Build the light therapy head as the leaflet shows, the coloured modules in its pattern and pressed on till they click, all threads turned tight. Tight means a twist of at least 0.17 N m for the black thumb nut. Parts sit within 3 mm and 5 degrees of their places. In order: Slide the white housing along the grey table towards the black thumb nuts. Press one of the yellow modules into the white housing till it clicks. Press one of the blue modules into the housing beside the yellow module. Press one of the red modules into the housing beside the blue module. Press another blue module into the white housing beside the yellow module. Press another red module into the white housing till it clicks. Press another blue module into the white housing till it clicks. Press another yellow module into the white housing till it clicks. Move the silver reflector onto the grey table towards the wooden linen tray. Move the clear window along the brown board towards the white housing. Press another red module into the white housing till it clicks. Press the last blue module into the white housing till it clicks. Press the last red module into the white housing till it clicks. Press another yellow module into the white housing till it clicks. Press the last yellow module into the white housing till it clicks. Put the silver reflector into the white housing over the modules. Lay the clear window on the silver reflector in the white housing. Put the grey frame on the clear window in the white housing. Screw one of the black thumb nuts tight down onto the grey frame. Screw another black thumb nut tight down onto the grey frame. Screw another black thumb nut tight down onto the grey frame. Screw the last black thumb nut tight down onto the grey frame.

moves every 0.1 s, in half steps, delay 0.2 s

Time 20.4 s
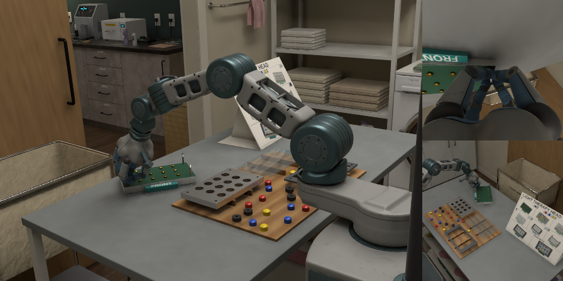C518 R428645603464589527412458523000t500490657i506500655m500509657r487500659e507561548

R442498413500484502500
R447498408500484500500
R456498403498484500500
R466498403496484497500
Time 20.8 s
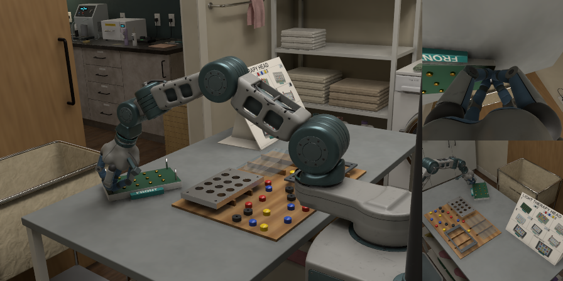C518 R418645590462589525411457516000t500490657i506500655m500509657r487500659e503561543

R474498402495484495500
R481498401493486493500
R491498401493486491500
R499498398494486489500
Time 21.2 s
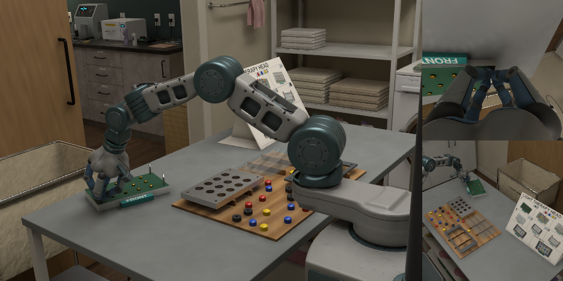C518 R414645575463591520409461510000t500489657i506500655m500508657r487500659e500560536

R507498402492486486500
R515498403491486484500
R522498410493486483500
R529498412493486483500
